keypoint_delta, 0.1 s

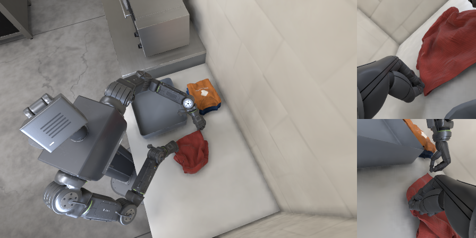R -95 1174 316, 7 100 6, 72 -9 69, 0, tips 13 36 105, 19 41 105, 5 42 105, -10 38 103, -23 40 92. L 69 1174 433, 11 98 -18, -53 21 82, 0, tips 11 -32 102, 18 -36 103, 3 -35 104, -10 -38 103, -23 -40 92. Base. Camera 1208, -5 92 40, 100 5 0

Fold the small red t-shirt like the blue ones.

R500499499501499500501499500t502525488i497486493m499493497l500500500 L500498500500501499500501499t503485494i499506497m501500498r500496500l500496500 B500500500
